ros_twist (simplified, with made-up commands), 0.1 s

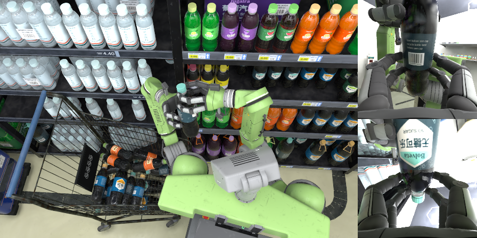R 286 275 1529, -1 97 -23, -96 5 26, 52, tips 18 -34 145, 18 34 146, -18 17 145, -18 -16 144. L 263 256 1428, -54 -77 34, -80 60 9, 56, tips 18 36 146, 18 -35 146, -18 -35 146, -18 36 146. Base. Camera -250 86 2432, 43 17 -88, 27 -96 -5

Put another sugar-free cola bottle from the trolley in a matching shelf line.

right_twist: {linear: {x: 0.000, y: 0.000, z: 0.000}, angular: {x: 0.00, y: 0.00, z: 0.00}}
right_gripper: {position: 0.037}
right_thumb: {thumb_x: 0.001, thumb_y: -0.155, thumb_z: 0.065}
right_index: {index_x: 0.000, index_y: 0.216, index_z: 0.113}
right_middle: {middle_x: 0.000, middle_y: 0.179, middle_z: 0.129}
right_ring: {ring_x: 0.000, ring_y: -0.170, ring_z: 0.120}
left_twist: {linear: {x: 0.000, y: 0.000, z: 0.000}, angular: {x: 0.00, y: 0.00, z: 0.00}}
left_gripper: {position: 0.041}
left_thumb: {thumb_x: 0.000, thumb_y: 0.000, thumb_z: 0.000}
left_index: {index_x: 0.000, index_y: 0.000, index_z: 0.000}
left_middle: {middle_x: 0.000, middle_y: 0.000, middle_z: 0.000}
left_ring: {ring_x: 0.000, ring_y: 0.000, ring_z: 0.000}
cmd_vel: {linear: {x: 0.000, y: 0.000}, angular: {z: 0.00}}
